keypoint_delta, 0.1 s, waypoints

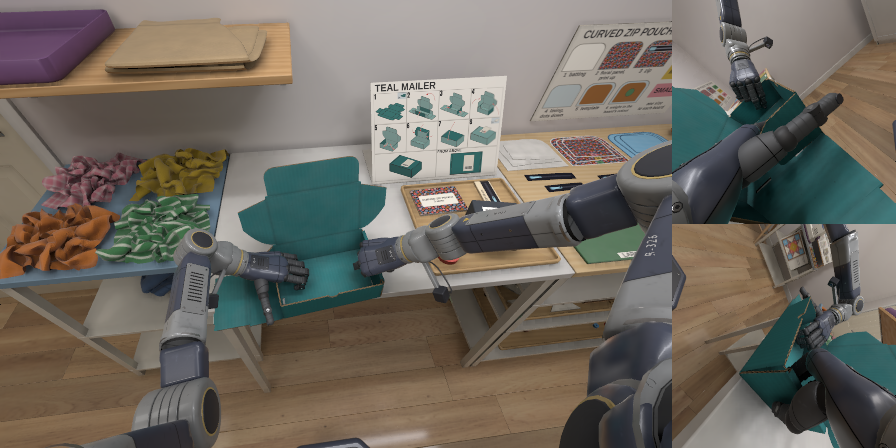R 80 636 420, -11 88 46, -97 0 -24, 4, tips 14 29 124, 25 48 125, 5 48 123, -11 44 55, -22 41 50. L -125 680 385, 23 97 7, -97 24 -8, 26, tips 119 -43 48, 23 -82 104, 5 -86 106, -14 -78 105, -32 -69 91. Base. Head -7 49. Camera 1489, 0 75 66, 100 0 0

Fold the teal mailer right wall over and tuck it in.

R504522503498502496507503498t502516496i497494497m501496498r500500502l501500500 L501508500501499498492502497t500500500i500501501m500502502r500499500l500499500 B500500500 E501500
